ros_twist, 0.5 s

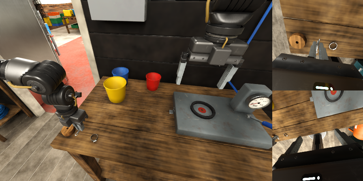R 440 -120 322, 0 0 -100, 0 -100 0, 110. L 373 328 50, 3 -1 -100, -11 -99 1, 11. Camera 133 17 518, 76 14 -64, 19 -98 0

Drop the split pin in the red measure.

right_twist: {linear: {x: 0.000, y: 0.000, z: 0.000}, angular: {x: 0.00, y: 0.00, z: 0.00}}
right_gripper: {position: 0.110}
left_twist: {linear: {x: 0.168, y: -0.116, z: 0.105}, angular: {x: -0.05, y: -0.25, z: -0.08}}
left_gripper: {position: 0.008}
